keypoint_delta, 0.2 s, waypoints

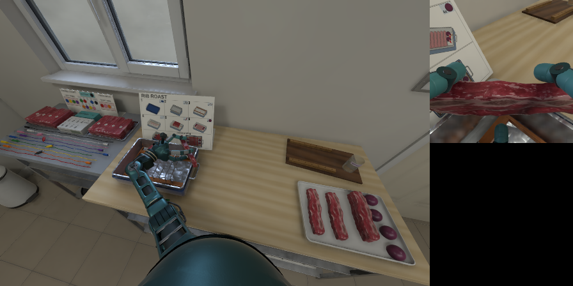R -141 578 502, 84 33 43, 25 47 -85, 93, tips 0 -52 152, 42 24 152, -55 32 154. Base. Head 0 47. Camera 699, 0 73 68, 100 0 0

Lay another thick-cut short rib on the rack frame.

R523462512478580500447571460t500496500i506503500m492505498 B500500500 E498503
